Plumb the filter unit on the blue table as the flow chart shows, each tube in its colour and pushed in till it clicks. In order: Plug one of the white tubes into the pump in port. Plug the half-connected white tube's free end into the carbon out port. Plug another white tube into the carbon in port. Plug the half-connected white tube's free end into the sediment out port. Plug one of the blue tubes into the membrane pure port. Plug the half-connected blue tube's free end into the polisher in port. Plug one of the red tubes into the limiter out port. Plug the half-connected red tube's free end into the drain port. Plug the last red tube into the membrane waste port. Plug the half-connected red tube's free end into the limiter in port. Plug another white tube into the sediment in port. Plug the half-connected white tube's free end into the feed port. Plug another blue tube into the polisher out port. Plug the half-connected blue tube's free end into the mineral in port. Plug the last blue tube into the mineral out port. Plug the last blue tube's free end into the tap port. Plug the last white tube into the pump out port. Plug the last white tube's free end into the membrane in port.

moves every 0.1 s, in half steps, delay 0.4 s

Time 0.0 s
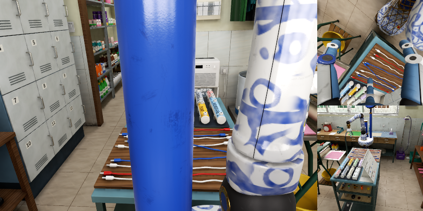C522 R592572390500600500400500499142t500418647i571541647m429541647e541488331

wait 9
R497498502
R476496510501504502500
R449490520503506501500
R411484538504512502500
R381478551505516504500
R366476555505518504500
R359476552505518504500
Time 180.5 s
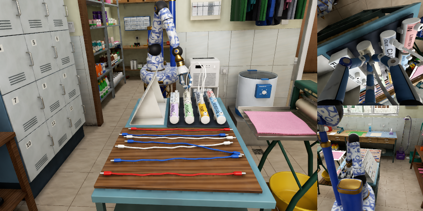C522 R541614619522594473554465423008t500490645i511507646m488507646e503484666

R501502497
Rt500520488i473485480m526486481
hold
hold
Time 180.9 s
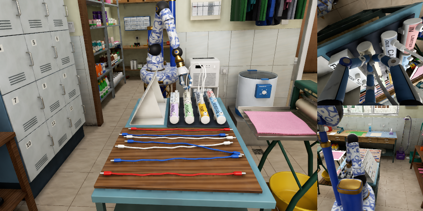C522 R541615619522594473554465423008t500490644i511507646m488507645e504484666

Rt500518489i475487482m524487483
R499504498t500508496i488493494m512494494
Rt500499500i500500501m500500501
Ri501500500m499500500
Rt500498500i501501500m499501500
Rt500498500i501501499m499501499
Rt500496500i502502499m497502499
Rt500496500i503502499
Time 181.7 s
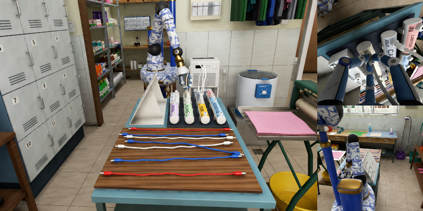C522 R541615619522594473554465423010t500488645i512507646m487507646e504484666

Rm498501500
R500498500t500498501m499501501
R499492503t500497501i502501501m499501501
R495476507m499501501
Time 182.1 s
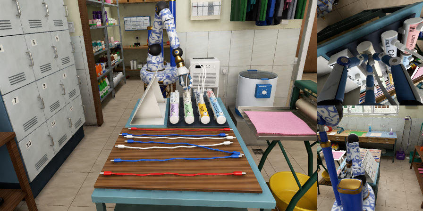C522 R541616619522594473554466423015t500486645i514508646m485508645e504485665

R487452514t500498501m499501501
R481426523
R474404531t500499500i501501500e430458590
R477390536498504504500t500499500e471456633
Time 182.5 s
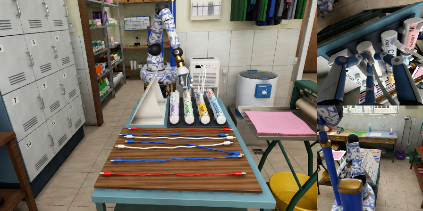C522 R541615619522594473554466423022t500482646i517509646m483509646e503484666

R493378536493514511500e519466667
R509374523489528520500t500501500i499499500m502499499e543486660
R516378495485540525500t500506498i492495497m509495496e537500599
R500386461481546523500t500501500i499500500m501499500
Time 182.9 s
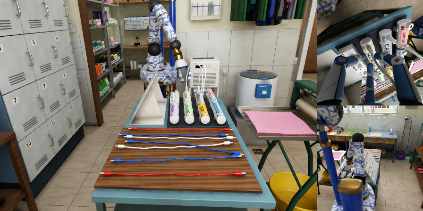C522 R538604622521594473554465423024t500480647i518510646m482510647e490478677

R466396430481538511500t500506497i492496496m508495496
R433408417487526501500t500498501i502501501m497502502
R415420410490518492500t500502499i497498499m502499499
R410430405490516487500t500505498i493496497m506496497
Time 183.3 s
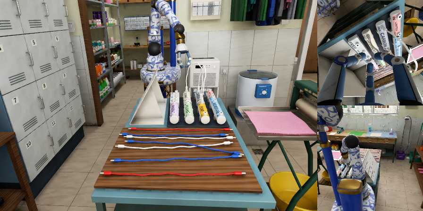C522 R537576627504593463544465418021t500481646i516509646m485509646e496474707

R405440400490522483500t500499502i503502502m497502502
R403452397491528477500t500497502
R401466394493536472500
R402480392493542467500
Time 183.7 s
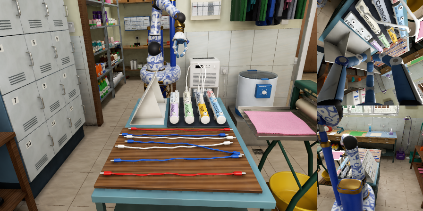C522 R526556611493589454527458414016t500483645i513508645m487508645e497474709

R402490392490548464500i501500500
R398498397489552462500m499500500
R389502405488558460500
R380506417486560464500
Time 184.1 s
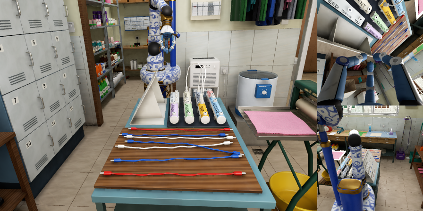C522 R506546590498587451503451413019t500482646i515509646m485509647e491473698

R374506435485562470500
R365504447482566473500
R364504461482566478500
R363506471482566481500
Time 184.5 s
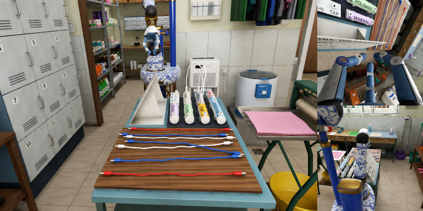C522 R485545569502584446458452423021t500482646i516509646m484509647e480476682

R361506477481564483500
R373504481483560487500e483516471
R402504488489546490500e487516473
R437502491492532493500
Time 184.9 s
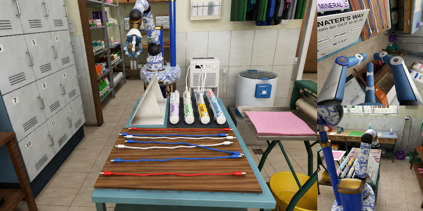C522 R457546557492578439421458456021t500482646i516509646m484509647e473480674

R474500495
hold
hold
R500500500
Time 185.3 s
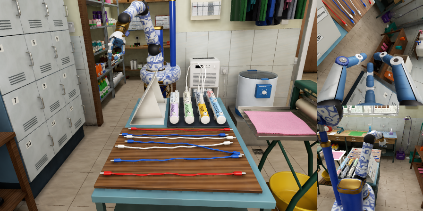C522 R431547553475574438406465496021t500482646i516509646m484509647e469483668

B500498500
B498491498
B496479495
B493469493
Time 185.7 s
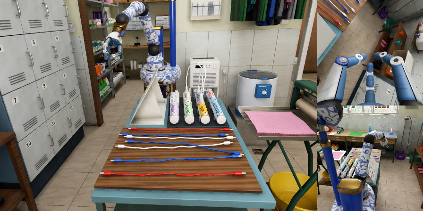C522 R427547552472573438406466503021t500482646i516509646m484509647e469484667

B492462491
B492460491
B492462491
B493469493
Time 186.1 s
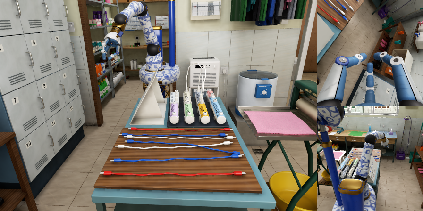C522 R423547554471573438406465503021t500482646i516509646m484509647e465484668

B496480495
B499491499
B500495504
B500493511
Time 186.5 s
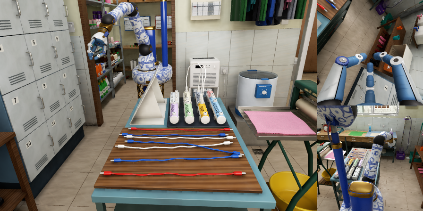C522 R402547559469573439406466506021t500482646i516509646m484509647e448484673

B500489518
B500485525
B501481532
B501477538
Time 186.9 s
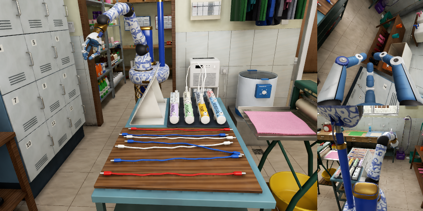C522 R397547561469573439406466506021t500482646i516509646m484509647e442484674

B501472546
B501468551
B502465556
B502461562
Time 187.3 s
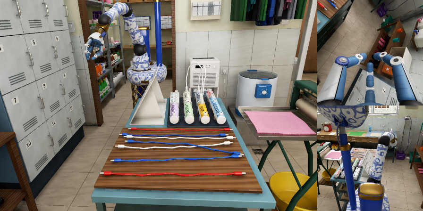C522 R402547557473573437406466500021t500482646i516509646m484509647e440484673

B502459567
B503456572
B504453576
B504450580
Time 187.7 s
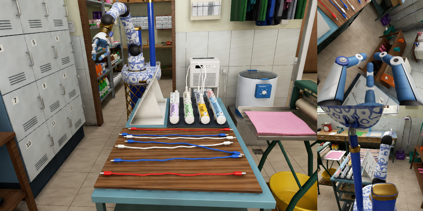C522 R414547550483573434407466486021t500482646i516509646m484509647e435484671

B503449581
B504448584
B504447585
B504446587
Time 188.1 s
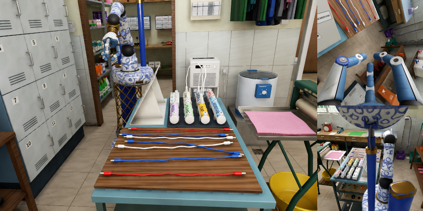C522 R430547544495573432411465470021t500482646i516509646m484509647e428484665

B504446587
B505445589
B505445588
B504446587
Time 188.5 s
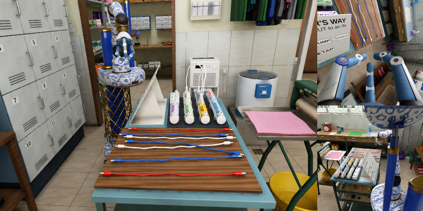C522 R456547540514573433423466447021t500482646i516509646m484509647e422484658

B504447585
B504450581
B504451580
B503454575
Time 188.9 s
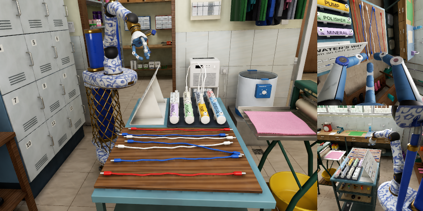C522 R480547543530573438438466429021t500482646i516509646m484509647e418484649

B503455572
B502458566
B502461563
B502465557
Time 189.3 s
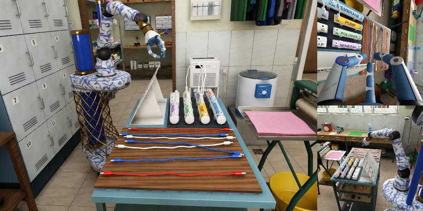C522 R500547551542573446455466418021t500482646i516509646m484509647e417484639

B502468551
B501472545
B501476539
B500480532
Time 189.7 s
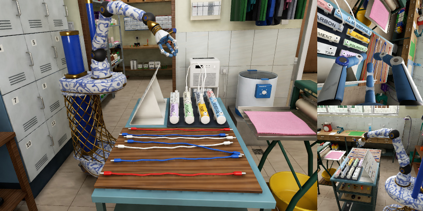C522 R518547563554573457475466410021t500482646i516509646m484509647e417484631

B500484525
B500488518
B500493512
hold
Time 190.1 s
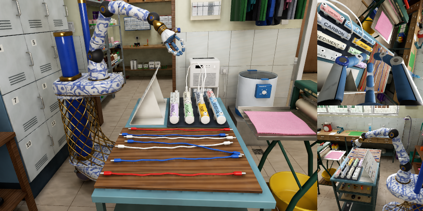C522 R528547572559573465487466407021t500482646i516509646m484509647e418484626

B501496501
B501491499
B501484499
B501478499
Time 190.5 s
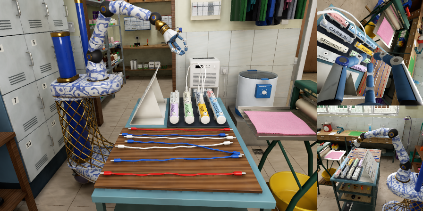C522 R531547576561573468493466406021t500482646i516509646m484509647e419484624

B502471499
B503465499
B504460499
B504454499
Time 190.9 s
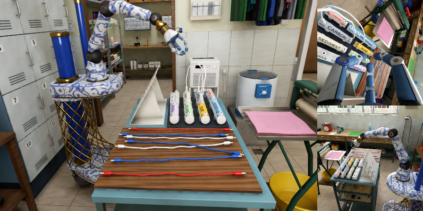C522 R531547573561573468493465406021t500482646i516509646m484509647e419484620

B504450499
B504446499
B504443499
B504440499
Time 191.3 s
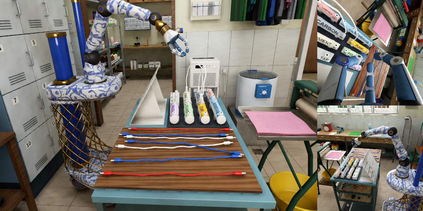C522 R531547561561573468493465406021t500482646i516509646m484509647e419484606

B505438499
B505435499
B505436498
B505436498
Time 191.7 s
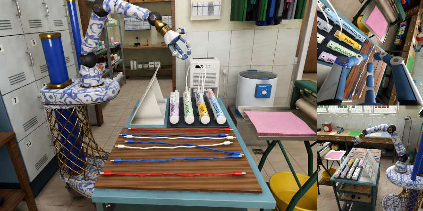C522 R531547535561573468492465406021t500482646i516509646m484509647e418484583

B505436499
B504437499
B504439499
B504444499
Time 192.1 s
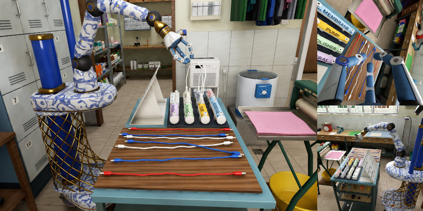C522 R530547508560573468492466406021t500482646i516509646m484509647e418484557

B504447499
B504450499
B504454499
B503460499
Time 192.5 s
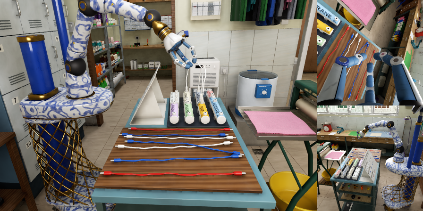C522 R529547481560573468492466406021t500482646i516509646m484509647e417484530

B503466499
B502471499
B502477499
B501484500
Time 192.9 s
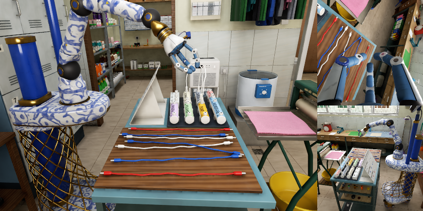C522 R528547459560573468491466406021t500482646i516509646m484509647e417484509

B501490500
hold
hold
hold
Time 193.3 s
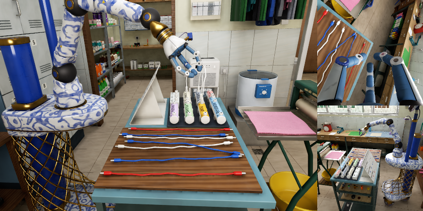C522 R528547446560573467491466406021t500482646i516509646m484509647e416484496

hold
hold
hold
R509520504
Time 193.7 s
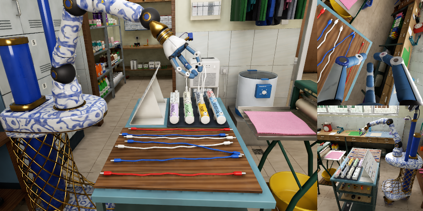C522 R528547444560573467491466407021t500482646i516509646m484509647e416484494

R522544506
R539576512
R550600515500498500500
R558616517
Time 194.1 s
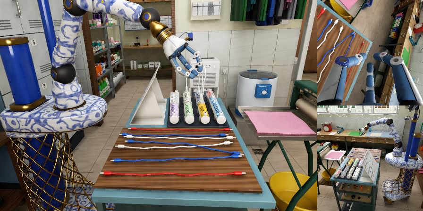C522 R528547444560573467491466407021t500482646i516509646m484509647e416484494

R561620518
R559620519
R558618520499498498500
R557618518
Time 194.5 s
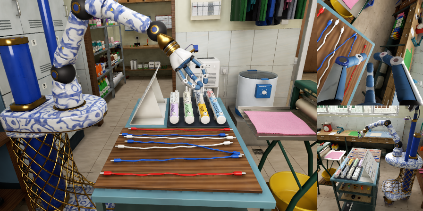C522 R535561446560573468492466406021t500482646i516509646m484509647e425489493

R555618514500498496500
R545612510497498490500
R535604505492500486500
R525596499490500483500
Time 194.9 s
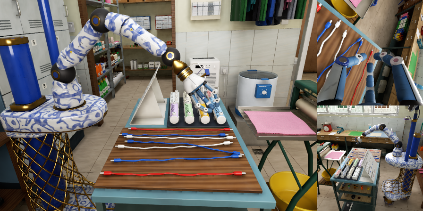C522 R548586450560573468492466406021t500482646i516509646m484509647e442503494

R519586496491500480500
R511564496492500482500
R508542498492500486500
R503520498495500491500
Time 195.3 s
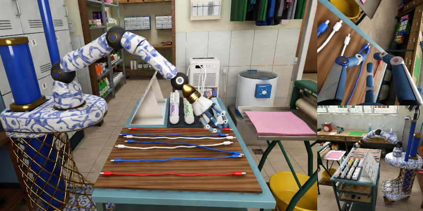C522 R557610452564570467491464407021t500482646i516509646m484509647e455521498

hold
hold
hold
R509506492
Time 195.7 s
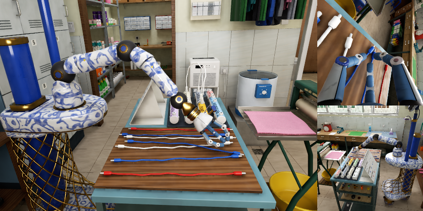C522 R561624451571560464487460409021t500482646i516509646m484509647e461535506

R521514485
R528520481
R528522481
R520520486
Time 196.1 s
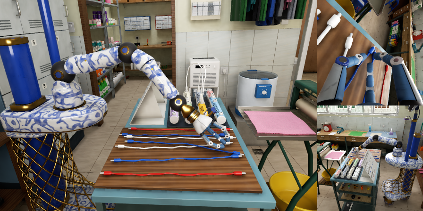C522 R561624451572559463487460410021t500482646i516509646m484509647e462537507

R510518494
R504514500
R503510498t500502500i498499500m503498500
R501508497t500504500i496498500m505497500
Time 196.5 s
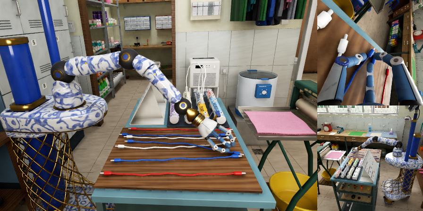C522 R566628447572559463487459410021t500482646i516509646m484509647e463544502

Ri496498500
R497506499t500503501i496498500m504497500
R497506499t500503501i496498500m504497500
R497506499t500503501i496498500m504497500
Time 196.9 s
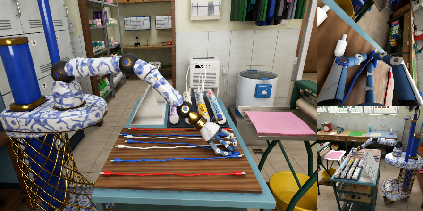C522 R568631446572559463487459410019t500483646i516509646m485509647e463548501

R497506499t500504501i496497500m505497500
R497506499t500505500i495497500m505496499
Rt500506500i495497500m506495499
Rt500506497i493496496m509494495
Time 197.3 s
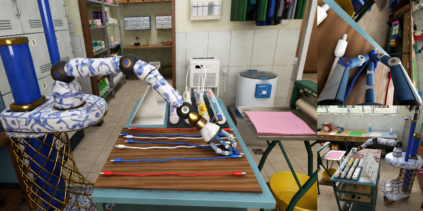C522 R568632446572558463487460410008t500489646i511506647m490506647e463549501

Rt500509495i490495494m512492493
Rt500509495i490494494m512491493
hold
R498502501
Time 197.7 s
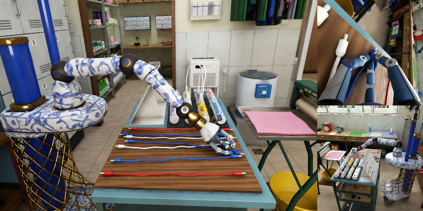C522 R567632447573558463487460410003t500491648i508505648m491506649e463549501

R498488501
R493466504497498506500
R484440512488496516500
R472428523475494529500i493496496
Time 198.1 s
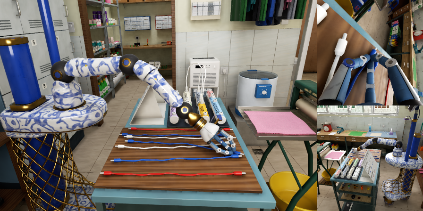C522 R567632446573558463486459410002t500491648i508505647m492506649e463549501

R462430529461492544500
R455432533452490553500e486444571
R449432536448490558500e483450566
R445428537448488558500e479454563
